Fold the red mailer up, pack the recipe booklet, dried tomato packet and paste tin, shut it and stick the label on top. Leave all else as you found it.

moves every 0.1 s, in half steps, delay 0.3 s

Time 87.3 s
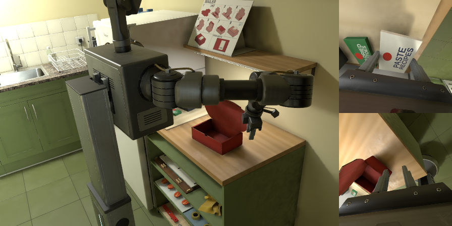C525 R577667533498596528500528404035e588583456 L472697669488597522412499453079e438589665

L565424434500546500500
L580454417500546500500e574474485
L590478410498546501500e595484476
L595492406500546500500e605494466
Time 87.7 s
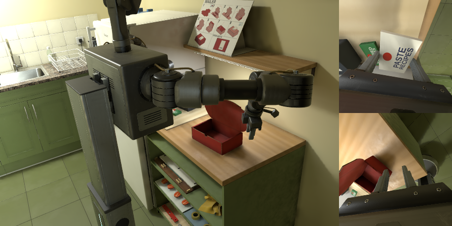C525 R577667533498596528500528404035e588583456 L480684662493597525404500472079e441582665

L595496404500546500500
L594496402500546500500
L594494402500546500500
L597494402499546498500
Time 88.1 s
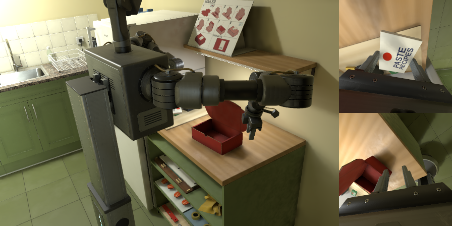C525 R577667533498596528500528404035e588583456 L498682644501597526400500502079e460580659

L595496404499546498500
L594496405499544498500
L594496405500546500500e583496428
L596494401500546500500
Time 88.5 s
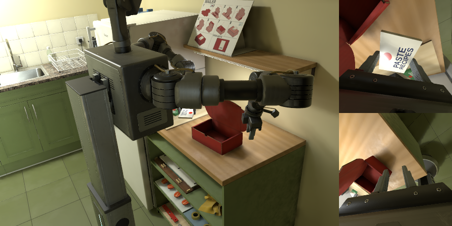C525 R577667533498596528500528404035e588583456 L516681626508597524406500533079e478581648

L594494405500546500500
L593502400499538498500
L590512403499526498500
L572542419499514498500
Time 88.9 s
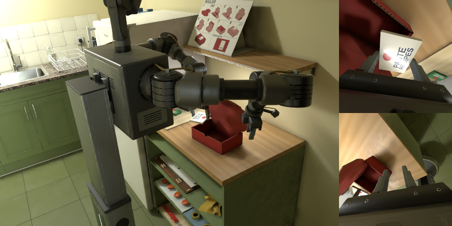C525 R577667533498596528500528404035e588583456 L534680607515597521420500560079e493581634

L541580452
L516604481
L502600499e507560470
L498576504500500497500e510534470
